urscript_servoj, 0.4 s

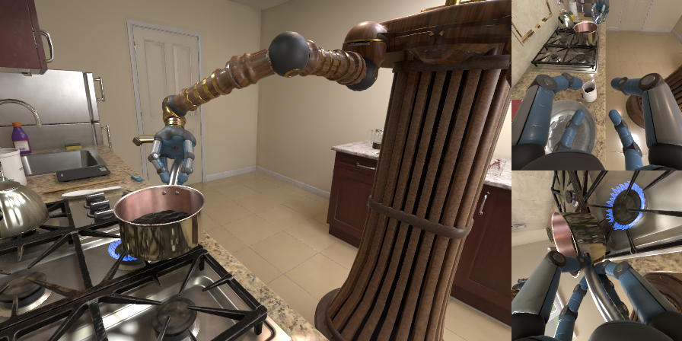R joints -10 95 114 81 116 102 -88, 807 -354 1105, 33 67 -66, -86 -7 -50, 17, tips 0 -28 178, 8 -1 177, -2 9 178, -26 1 178. L joints 18 106 137 52 -97 -115 -5, 762 464 1243, 5 -87 -50, -68 -39 62, 79, tips 0 50 179, 49 0 179, 0 -49 179, -50 0 179. Torso joints 453. Camera 1064 300 1353, -62 -73 -30, -77 64 3
servoj([-0.1704, 1.6540, 1.9898, 1.4166, 2.0191, 1.7807, -1.5415]) # right
rq_move(233) # right
set_thumb([0.000, -0.028, 0.178]) # right
set_index([0.008, -0.001, 0.177]) # right
set_middle([-0.002, 0.009, 0.178]) # right
set_ring([-0.026, 0.001, 0.178]) # right
servoj([0.3196, 1.8461, 2.3831, 0.9159, -1.6921, -2.0158, -0.0950]) # left
rq_move(152) # left
set_thumb([0.000, 0.050, 0.179]) # left
set_index([0.049, 0.000, 0.179]) # left
set_middle([0.000, -0.049, 0.179]) # left
set_ring([-0.050, 0.000, 0.179]) # left
set_torso([0.453])

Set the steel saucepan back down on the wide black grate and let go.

servoj([0.0271, 1.6076, 2.0295, 1.1605, 2.0379, 1.7728, -1.4905]) # right
rq_move(253) # right
set_thumb([0.002, -0.010, 0.169]) # right
set_index([-0.031, -0.004, 0.141]) # right
set_middle([0.000, -0.032, 0.140]) # right
set_ring([-0.001, -0.001, 0.166]) # right
servoj([0.3211, 1.8501, 2.3888, 0.9192, -1.6985, -2.0141, -0.0969]) # left
set_ring([-0.049, 0.000, 0.179]) # left
